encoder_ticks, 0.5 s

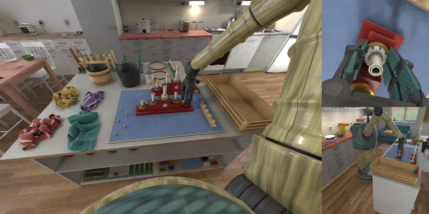R joints 150 30 -1 113 -41 -40 -65, 652 -409 78, 0 0 -100, -99 13 0, 41. Torso joints 559. Base. Head -20 43. Camera 129 -30 593, 69 -25 -68, -34 -94 0
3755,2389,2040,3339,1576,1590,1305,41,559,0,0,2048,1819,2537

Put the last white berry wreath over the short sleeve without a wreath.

3753,2389,2039,3340,1575,1594,1306,38,559,0,0,2048,1820,2537
